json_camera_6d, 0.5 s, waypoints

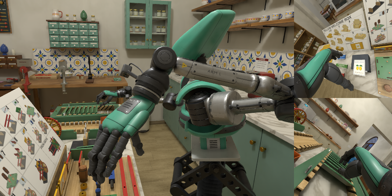R -330 39 1470, -67 74 1, -67 -60 -43, 13, tips 15 33 124, 23 60 125, 6 60 125, -10 42 58, -22 41 52. L -58 129 434, -3 97 26, 72 -16 68, 96, tips 15 12 123, 21 -106 124, 4 -106 125, -13 -107 122, -28 -104 102. Base. Camera 1366, 2 -97 -25
{"right": {"position": [-0.330, 0.039, 1.470], "rotation": [0.311, 0.299, -0.902, -0.673, -0.601, -0.431], "gripper": 0.013, "thumb": [0.015, 0.033, 0.124], "index": [0.023, 0.060, 0.125], "middle": [0.006, 0.060, 0.125], "ring": [-0.010, 0.042, 0.058], "little": [-0.022, 0.041, 0.052]}, "left": {"position": [-0.058, 0.129, 0.434], "rotation": [-0.694, -0.204, 0.690, 0.720, -0.160, 0.676], "gripper": 0.096, "thumb": [0.015, 0.012, 0.123], "index": [0.021, -0.106, 0.124], "middle": [0.004, -0.106, 0.125], "ring": [-0.013, -0.107, 0.122], "little": [-0.028, -0.104, 0.102]}, "base": [0.000, 0.000, 0.000]}

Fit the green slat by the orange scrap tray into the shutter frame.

{"right": {"position": [-0.291, 0.065, 1.337], "rotation": [0.748, 0.335, -0.573, -0.515, -0.252, -0.819], "gripper": 0.014, "thumb": [0.015, 0.032, 0.124], "index": [0.024, 0.062, 0.125], "middle": [0.007, 0.061, 0.126], "ring": [-0.010, 0.040, 0.065], "little": [-0.021, 0.039, 0.059]}, "left": {"position": [-0.058, 0.129, 0.434], "rotation": [-0.694, -0.204, 0.690, 0.719, -0.160, 0.676], "gripper": 0.096, "thumb": [0.015, 0.012, 0.123], "index": [0.021, -0.106, 0.124], "middle": [0.004, -0.106, 0.125], "ring": [-0.013, -0.107, 0.122], "little": [-0.028, -0.104, 0.102]}, "base": [0.000, 0.000, 0.000]}
